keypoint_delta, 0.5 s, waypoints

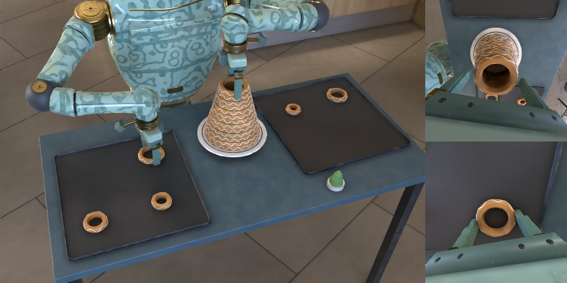R -194 1065 1096, 0 100 0, -48 0 88, 79. L 68 847 1174, 1 100 0, 16 0 -99, 103. Base. Camera 1084, 0 68 73, 100 0 0

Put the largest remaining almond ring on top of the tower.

R513431504497500506504501492 L528461517
